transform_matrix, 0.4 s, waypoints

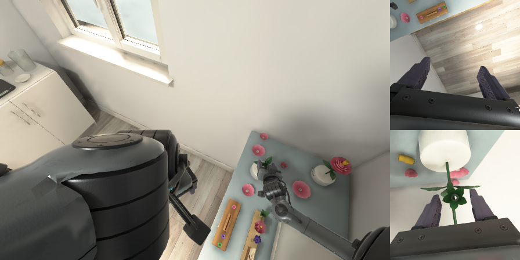R 318 -523 929, 54 -60 -59, 74 67 0, 57. L 319 -34 1363, 0 0 -100, 0 100 0, 94. Base. Camera 220 -38 1755, 47 -30 -83, -53 -85 0
right matrix: -0.400 0.740 0.541 0.318 0.437 0.673 -0.597 -0.523 -0.806 -0.002 -0.592 0.929; gripper: 0.057
left matrix: -1.000 0.001 0.000 0.319 0.001 1.000 0.001 -0.034 0.000 0.001 -1.000 1.363; gripper: 0.094
base: 0.000 0.000 0.000

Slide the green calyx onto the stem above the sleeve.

right matrix: -0.394 0.739 0.546 0.319 0.433 0.673 -0.599 -0.526 -0.811 0.000 -0.585 0.927; gripper: 0.054
